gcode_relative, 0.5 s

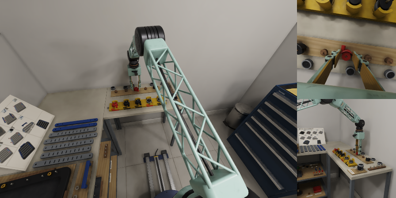R 1039 159 51, 0 0 -100, 0 100 0, 51. Base. Camera 62 196 780, 72 -13 -68, -17 -99 0

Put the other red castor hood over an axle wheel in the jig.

G91 G1 X-7.5 Y-3.8 Z45.5 A0.0 B0.0 C0.0 S42.1
